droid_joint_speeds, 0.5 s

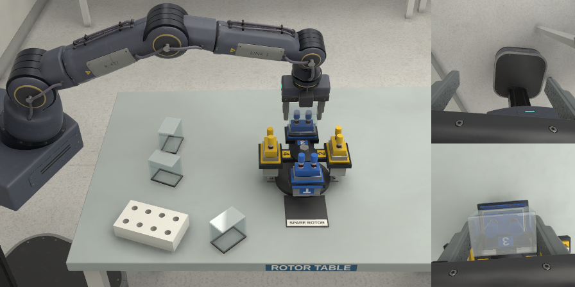R joints 61 52 2 33 2 77 -87, 389 -734 144, 20 10 -97, 42 -91 0, 71. L joints -20 15 -4 90 -18 82 19, 434 186 362, 0 0 -100, 0 -100 0, 110. Torso joints 564. Base. Camera -719 -1106 1015, 67 38 -64, 45 -89 -5

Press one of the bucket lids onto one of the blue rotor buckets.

[0.01, 0.07, 0.00, -0.01, 0.00, -0.06, -0.01, 0.45, 0.00, 0.01, 0.00, -0.01, 0.00, 0.01, 0.00, 0.00, -0.001, 0.000, 0.000, 0.000]
